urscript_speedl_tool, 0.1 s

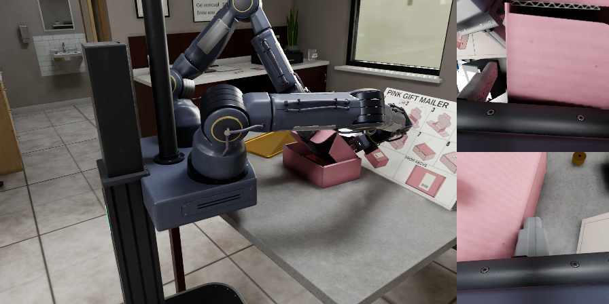R 402 481 1159, -49 67 56, 75 0 67, 0. L 318 419 1117, 57 78 26, -71 63 -31, 90. Base. Camera 545, -1 37 93, 100 4 0

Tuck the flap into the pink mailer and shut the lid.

speedl(in_tool([0.000, 0.000, 0.000, -0.02, -0.02, -0.01]), a=5) # right
rq_move(255) # right
speedl(in_tool([-0.001, -0.036, 0.033, 0.13, 0.02, 0.00]), a=5) # left
rq_move(46) # left
set_base([0.000, 0.000, 0.00])
